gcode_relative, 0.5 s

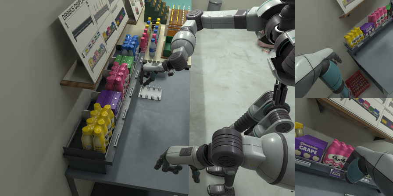R 704 9 232, 33 7 -94, 93 -21 31, 0, tips 21 48 153, 25 66 154, 9 56 79. L 487 648 357, 0 1 -100, -99 17 0, 85, tips 21 14 152, 22 -130 152, 9 -54 93. Base. Camera 562 1095 1089, 8 -74 -67, -99 -15 5

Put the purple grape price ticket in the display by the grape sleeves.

T1 G91 G1 X26.1 Y115.4 Z-1.9 A1.4 B-0.3 C0.4 S0.0
T2 G91 G1 X0.0 Y0.0 Z0.0 A0.0 B0.0 C0.0 S85.4
